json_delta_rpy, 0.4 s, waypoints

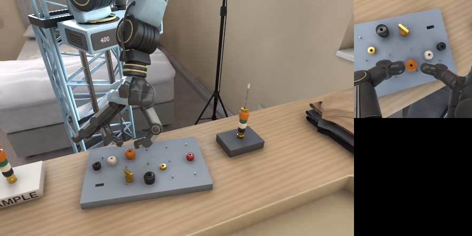R 518 -256 62, 24 -45 -86, -82 -56 6, 27, tips 0 -27 158, 30 122 159, 0 24 160, -30 124 158. Camera 929 -522 466, -56 61 -56, 75 66 -2

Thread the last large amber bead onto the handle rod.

{"arm": {"position": {"x": -0.8, "y": 3.4, "z": -16.0}, "rotation": {"roll": -0.1, "pitch": 0.1, "yaw": 0.0}, "thumb": {"thumb_x": 0.0, "thumb_y": 0.9, "thumb_z": 0.0}, "index": {"index_x": 0.0, "index_y": 3.2, "index_z": -3.2}, "middle": {"middle_x": 0.0, "middle_y": -0.7, "middle_z": -0.1}, "ring": {"ring_x": 0.0, "ring_y": 0.2, "ring_z": 0.1}}}
